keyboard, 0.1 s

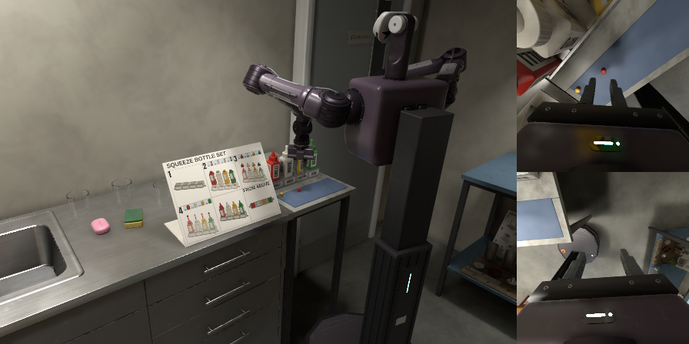R 550 544 1686, 0 100 0, 79 0 61, 64. L 192 653 1528, 0 100 0, 98 0 -19, 26. Base. Camera 751, 1 39 92, 100 -1 0

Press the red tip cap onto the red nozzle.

L> d1 f4
